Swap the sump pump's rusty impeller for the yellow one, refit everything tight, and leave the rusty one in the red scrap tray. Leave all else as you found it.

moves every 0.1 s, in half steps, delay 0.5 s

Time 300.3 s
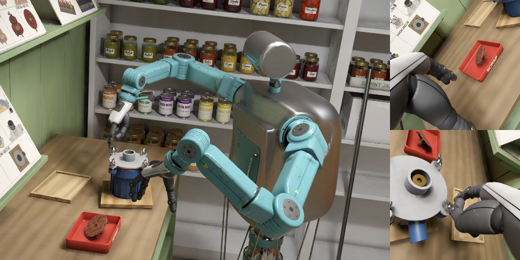C520 R450676694511598514438518424000t532578594i529610621m505540564e499620765 L491664559500600500590500456095t515509624i521402626m504397626e571655537

R493500522
R494500528
R500500527
R506500524
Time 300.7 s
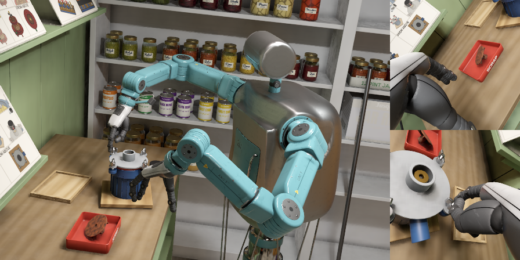C520 R450679693511598514438518424000t532578594i529610621m505540564e499622765 L491664559500600500590500456095t515509624i521402626m504397626e571655537

R513500520
R516500514i500496502
R519500506i500495502
R521500498i500494503
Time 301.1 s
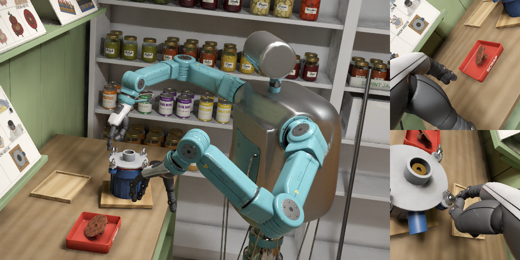C520 R449678698511598514438517424000t532578594i529613620m505540564e501622768 L491664559500600501590500456095t515509624i521402626m504397626e571655537

R522500491e505494504
R520500483e500490500
R518500478i502498501
R511502474i503498500
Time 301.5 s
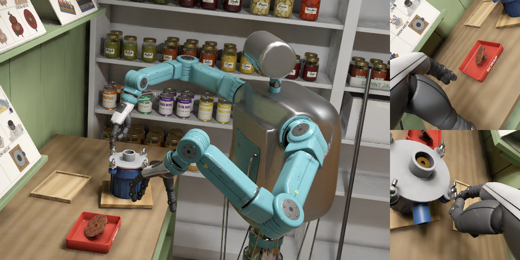C520 R452679701511598514437517424000t532578594i528612620m505540564e504623771 L491664559500600501590500456095t515509624i521402626m504397626e571655537

R506500472i503498500
R500500473
R493500477i502502499
R486500480i502504499
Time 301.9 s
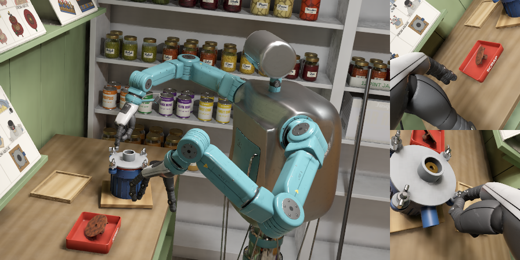C520 R456679699511598514437517424000t532578594i527607623m505540564e505622771 L491664560500600500590500456095t515509624i521402626m504397626e571655537

R482500487i501505498
R479500495i501506498
R478500505i500507498
R478500514i500508497
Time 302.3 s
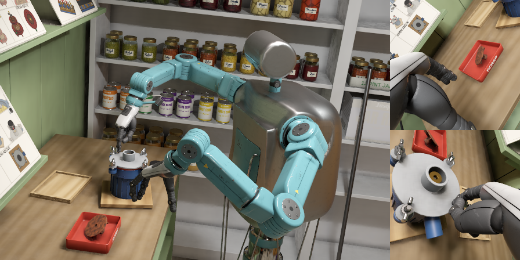C520 R456679693511598514438518424000t532578594i529602624m505540564e501621768 L491664559500600500590500456095t515509624i521402626m504397626e571655537

R480500519i499508497
R485500523i498507497
R489500526
R495502530i496501500
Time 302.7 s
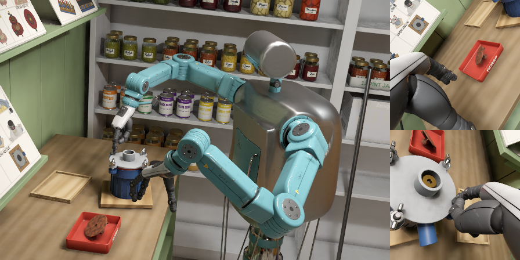C520 R452679692511598514438518424000t532578594i531606623m505540564e499621765 L491664559500600500590500456095t515509624i521402626m504397626e571655537

R501502529i496500500
R508502525i496497502
R514502520i497495502
R520502512i498493503
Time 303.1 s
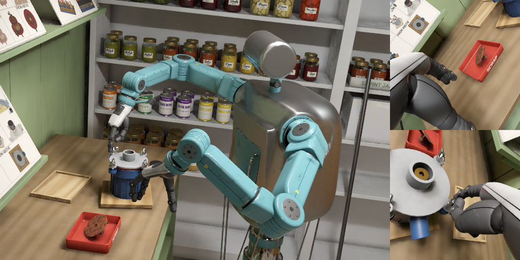C520 R449679696511598514438517423000t532578594i532616619m505540564e500622767 L491664559500600501590500456095t515509624i521402626m504397626e571655537

R521500505i499495502
R522500495i500492503
R522500486i501494502
R519500479i501494502
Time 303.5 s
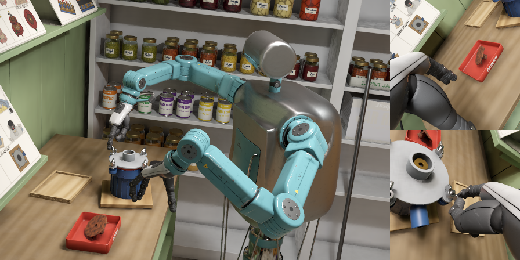C520 R451679700511599513438517424000t532578594i528618618m505540564e503623770 L491664559500600501590500456095t515509624i521402626m504397626e571655537

R514500475i502495502
R511500472
R503500471e485490483
R495500473i504502500
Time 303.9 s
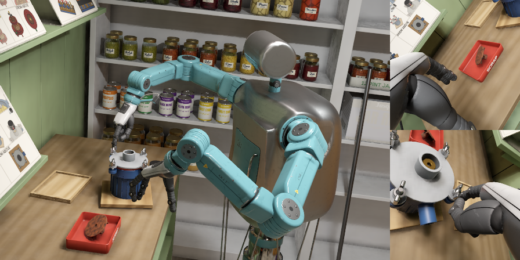C520 R455679700511598514437517424000t532578594i525611620m505540564e505623771 L491664559500600500590500456095t515509624i521402626m504397626e571655537

R491500478i505503499
R485500483i504503499
R479500490
R477500498i501505499
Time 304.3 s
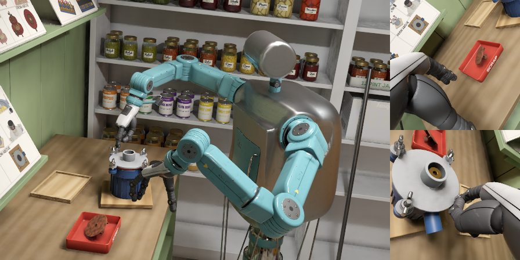C520 R457679695511598514437518424000t532578594i526604623m505540564e502622769 L491664560500600500590500456095t515509624i521402626m504397626e571655537

R477500507i500506498
R479500515i500506498
R482500522i499505498
R487500527i499504498
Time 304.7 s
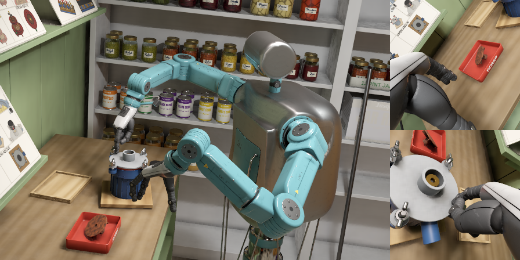C520 R454679692511598514438518424000t532578594i530603623m505540564e500621766 L491664559500600500590500456095t515509624i521402626m504397626e571655537

R492500529
R499500530i497499501
R505502527i496499501
R512502523i496497502
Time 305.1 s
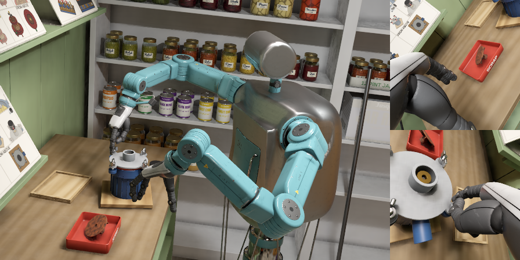C520 R450679694511598514438518423000t532578594i533611621m505540564e500622766 L491664559500600501590500456095t515509624i521402626m504397626e571655537

R517502516i495496502
R522502507i496495503
R524502499i498493503
R523500493i500492504
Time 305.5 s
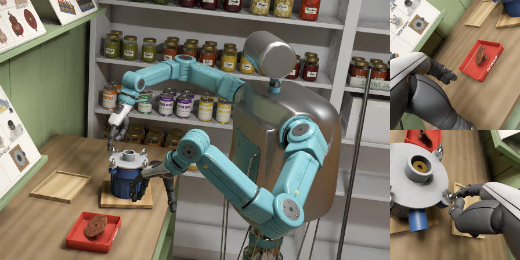C520 R449679699511599513438517424000t532578594i532618618m505540564e502622769 L491664559500600501590500456095t515509624i521402626m504397626e571655537

R521500485i500491504
R518500478i501491503
R513502473i501493502
R508502471i503495501e485490483
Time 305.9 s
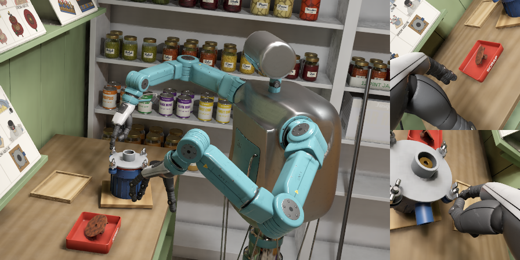C520 R453679701511599513437517424000t532578594i526616619m505540564e504623771 L491664559500600501590500456095t515509624i521402626m504397626e571655537

R502500472
R493500477i504503499
R488500481i505506498
R483500488i505506498
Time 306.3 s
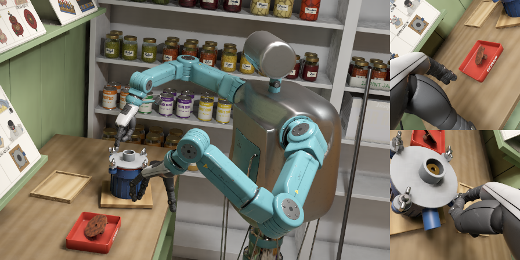C520 R456679697511598514437517424000t532578594i524604623m505540564e503623770 L491664560500600500590500456095t515509624i521402626m504397626e571655537

R479500495i504507498
R477500503i502505498
R479500511i501506498
R480500519i501507498
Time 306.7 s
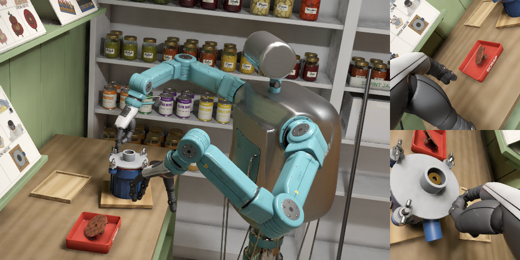C520 R455679692511598514437518424000t532578594i527601624m505540564e500621767 L491664559500600500590500456095t515509624i521402626m504397626e571655537

R483500524i498506498
R488500529i496504499
R493500530i494502500
R501500529i494499501
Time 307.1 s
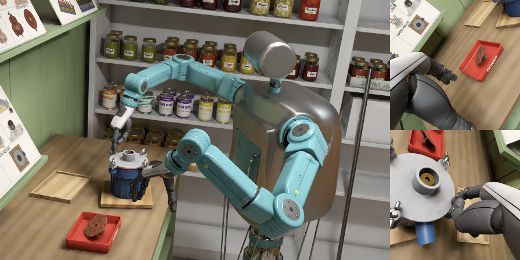C520 R451679693511598514438518423000t532578594i533606622m505540564e499621765 L491664559500600500590500456095t515509624i521402626m504397626e571655537

R508502525i495495502
R514502518i496493503
R517502512
R514500506i499494502
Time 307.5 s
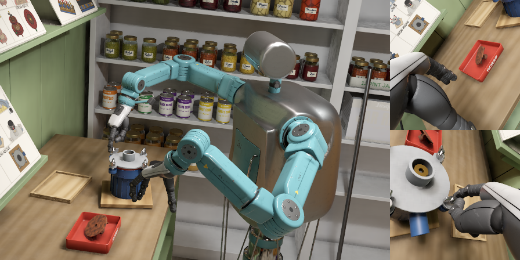C520 R449679697511598514438517423000t532578594i533617618m505540564e501622767 L491664559500600501590500456095t515509624i521402626m504397626e571655537

hold
Ri501492503
hold
R504500503i502492503
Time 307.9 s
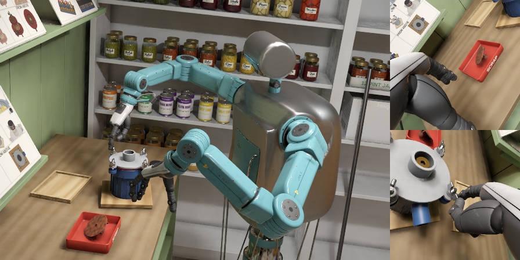C520 R451679701511599513437517424000t532578594i527617618m505540564e504623771 L491664559500600501590500456095t515509624i521402626m504397626e571655537

R496500500i502491504
R487496496
R489480496i503490504
R499464503i502491503
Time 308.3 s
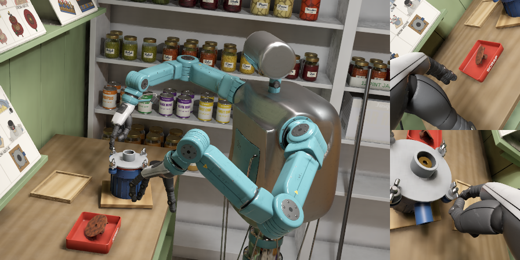C520 R452679701511598514437517424000t532578594i526616618m505540564e504623771 L491664559500600501590500456095t515509624i521402626m504397626e571655537

R520470521496500502500i502494502
R538488539495502503500i501500500
R542498544i500506498
R533502535498502501500i499507498
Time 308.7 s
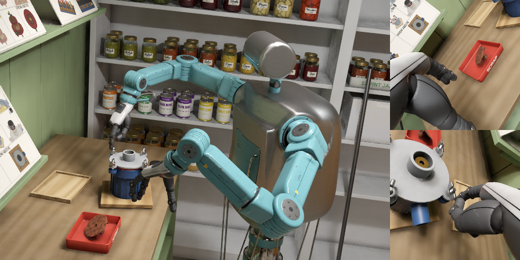C520 R450678700511598514437518424000t532578594i528608622m505540564e503622769 L491664559500600500590500456095t515509624i521402626m504397626e571655537

R518502518498502501500
R507502505
hold
hold
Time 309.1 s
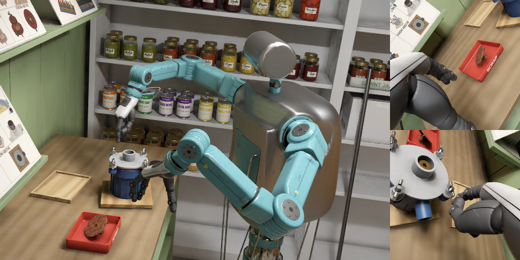C520 R456674707510599511436515424000t532578594i530605623m505540564e510624777 L491664560500600500590500456095t515509624i521402626m504397626e571655537

hold
Rt500493508m500499504
Rt497472524i498498502m500498522
Rt490438532i496497502m500526553
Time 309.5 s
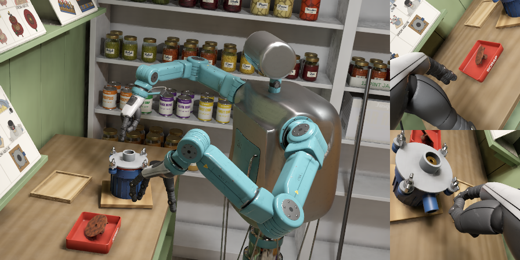C520 R459674709509599510436514425000t532578594i529610622m505540564e514625779 L491664559500600500590500456095t515509624i521402626m504397626e571655537

Rt487427522i496496502m501559555
Rt485434506i497497501m501560537
Rm501546511
Rm501521500
Rm500509499
hold
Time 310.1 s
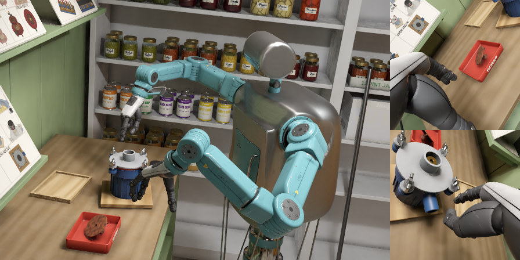C520 R459674709509599510436514425005t530553617i527609623m505539589e514625779 L491664559500600500590500456095t515509624i521402626m504397626e571655537

hold
R515522517499502503500t500502501i500493502m500497500
R532546536497504504500t500508501i500490501m500492500
R544562547494506505500t500511501m500488500
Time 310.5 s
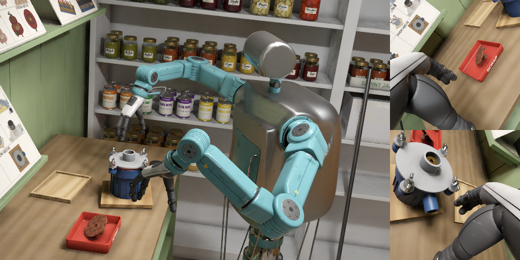C520 R459674709509599510436514425096t515489624i524606624m506603626e514625779 L491664559500600500590500456095t515509624i521402626m504397626e571655537

R549568552494506505500t500512501i500495500m500489500
R551572552494506505500i500496500m500495500
R551572552494506505500t500497499i500498500m501500500
R552572554494506505500t500499499i500495500m500498500e585516526 Le501500502
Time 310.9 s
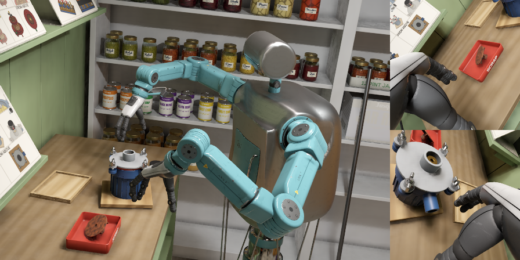C520 R461677711508599510435513425096t515488623i524602625m506604625e518627782 L491665559500600501590500456095t515509624i521402626m504397626e571655537

R551570552494506505500t500499499i500499500m500499500e582514519
R543558541494504505500t500501500i500499500e564510510
R532546533t500505500i500497500m500497500
R516524519498502501500t499500500i500500501m500499500
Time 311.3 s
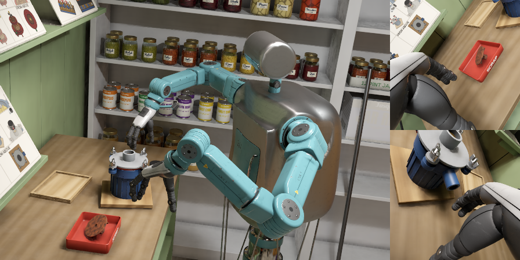C520 R469690720505600506432507427077t515502626i524595625m506593625e531631788 L491664559500600501590500456095t515509624i521402626m504397626e571655537

Rt500504500i500499500m500498500
R500500500t500499500i500502500m500501500
hold
R500502500t500501500i500498500m500497500
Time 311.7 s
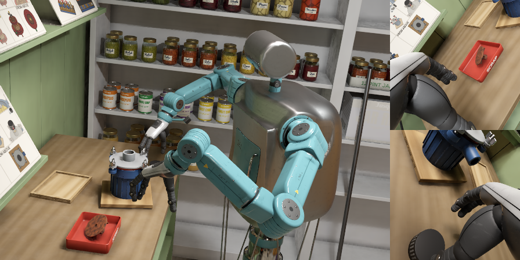C520 R480704730501600501429501430077t515500625i524592625m506592625e547633792 L491664560500600501590500456095t515509624i521402626m504397626e571655537

R500514500t500503500i500496500m500495500
R501528502i500496500m500495500
R500534500t500503500i500496500m500495500
R500532500t500503500i500496500m500495500
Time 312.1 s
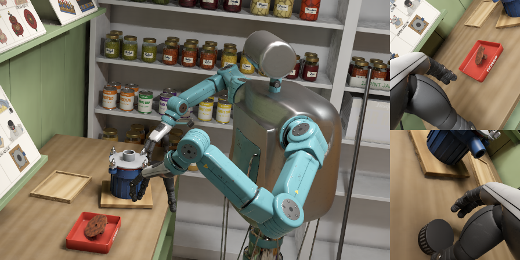C520 R482707733500600500428500431074t515502625i524591626m506591625e550633793 L491664559500600500590500456095t515509624i521402626m504397626e571655537

R500530500t500503500i500496500m500495500
R500526500t500503500i500496500m500495500
R500516500t500503500i500495500m500495500
Rt500503500i500495500m500495500
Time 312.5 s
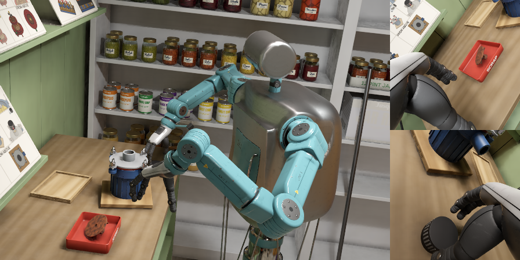C520 R482712733500600500428500431067t515504625i524587626m506586625e548633792 L491664559500600500590500456095t515509624i521402626m504397626e571655537

Rt500504500i500495500m500495500
Ri500495500m500495500
Rt500504500i500495500m500495500
Rt500499500i500495500m500501500
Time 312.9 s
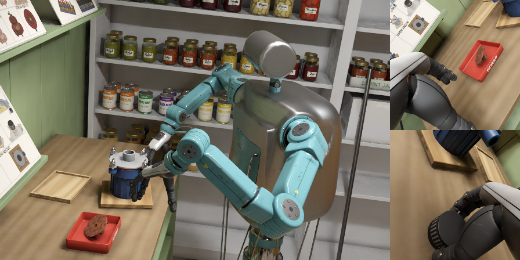C520 R482717733500600500428500431060t515507625i524583626m506581625e545633792 L491664559500600500590500456095t515509624i521402626m504397626e571655537

Rt500505499i500497499m500497499
Rt501520497i499492498m500491497
Rt503535493i498486497m500484495
Rt503537491i498483496m499483494
